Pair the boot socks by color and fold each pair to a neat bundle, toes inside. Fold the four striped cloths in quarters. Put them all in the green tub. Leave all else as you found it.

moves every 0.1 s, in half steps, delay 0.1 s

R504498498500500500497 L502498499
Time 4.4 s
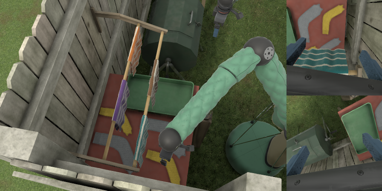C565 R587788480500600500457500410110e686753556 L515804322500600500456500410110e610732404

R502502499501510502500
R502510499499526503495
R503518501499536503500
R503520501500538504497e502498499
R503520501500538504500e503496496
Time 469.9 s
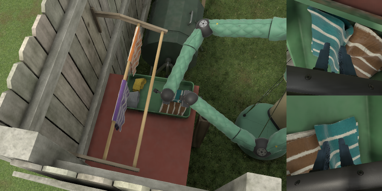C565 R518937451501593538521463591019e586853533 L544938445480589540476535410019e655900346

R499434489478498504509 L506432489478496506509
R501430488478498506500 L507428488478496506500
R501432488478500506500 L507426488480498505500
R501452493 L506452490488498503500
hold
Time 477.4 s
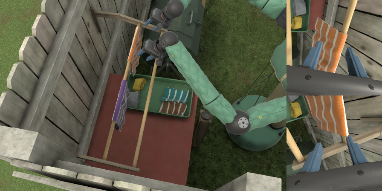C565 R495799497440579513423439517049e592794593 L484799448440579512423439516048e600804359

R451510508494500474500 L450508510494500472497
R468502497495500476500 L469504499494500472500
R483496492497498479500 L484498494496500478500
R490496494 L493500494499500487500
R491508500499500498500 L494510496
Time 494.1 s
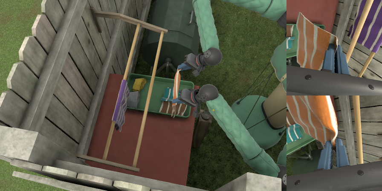C565 R534820437432572515430431515009e577783556 L524820388432572515430431514003e642824296

R499572441496500491500 L498572439496500491500
R495574443496500491500 L495574443498500490500
R491574449497500488500 L492572446497500488500
R490576450496500486500 L489574448496500486500
R486576451495498485500 L484578448495500485500
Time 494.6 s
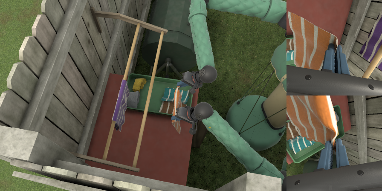C565 R533837423439578514424437516009e572793542 L522837374438577513424437516003e650832290

R484578452495498485500 L481578451497500484500e496524506
R480582452495500485500 L480580452497500484500e494520507
R477582456496500486500 L476582454496500486500
R475582456496500486500 L473582457496500486500
R471588458496500486500 L471586458495500485500
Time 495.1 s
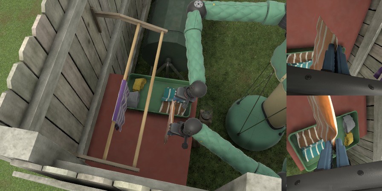C565 R527861408451586511416450518009e568806530 L516861358450586511416449518003e652837289

R468590460496500486500e494562441 L468588460495500485500
R469584466496500486500e497554446 L469584462496500486500
R482552480e499540461 L481552478
R495518494498500496500 L495518494498498496500
L504492503
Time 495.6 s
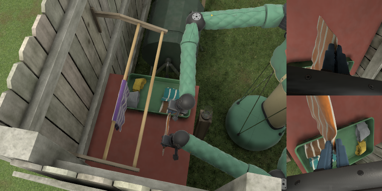C565 R520881399460591509411459519009e567819519 L509881349460591509411459519003e648843293

hold
hold
hold
R499500503 L497500504
R498500505 L495500504
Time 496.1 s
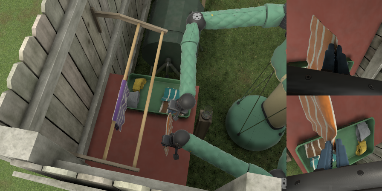C565 R520880399461591509411460519009e567819519 L510880349460591509411459519003e647843294

L498496505
hold
hold
hold
hold
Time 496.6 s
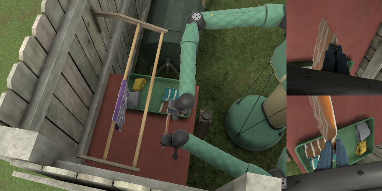C565 R520880400461591509411460519009e567819519 L509881350460591509410459519003e647843294

hold
hold
hold
hold
hold
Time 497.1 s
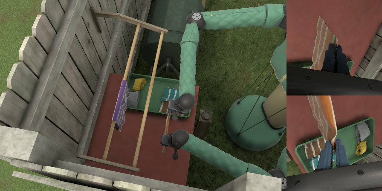C565 R520880400461592509411460519009e567819519 L509881350460591509410459519003e647843294

hold
hold
hold
hold
hold
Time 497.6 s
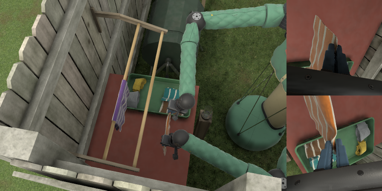C565 R520880400461591509411460519009e567819519 L509880350460591509410459519003e647843294

hold
hold
hold
hold
hold
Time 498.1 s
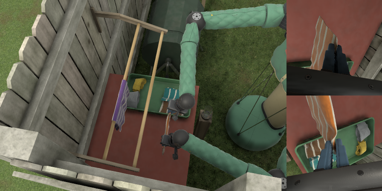C565 R520880400461591509411460519009e567819519 L509881350460591509410459519003e647843294

hold
hold
hold
hold
hold
